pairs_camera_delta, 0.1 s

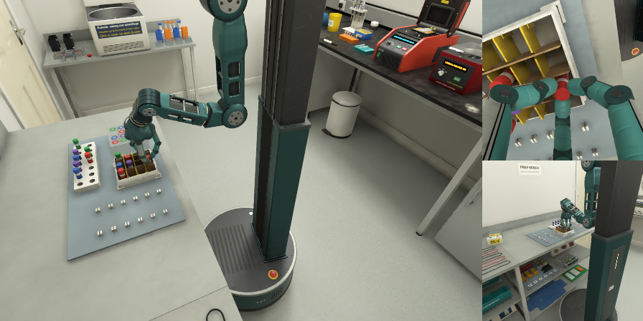R -330 -14 982, -1 75 66, 91 28 -31, 13, tips 0 -16 152, 13 7 152, -13 7 152. Base. Camera 705, 0 -76 -65

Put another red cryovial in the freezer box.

position x=+0 y=+0 z=+0 grip=-13 thumb thumb_x=+0 thumb_y=+5 thumb_z=-2 index index_x=-5 index_y=-3 index_z=-3 middle middle_x=+5 middle_y=-5 middle_z=-3 | base forward=+0 left=+0 turn_left=+0.0
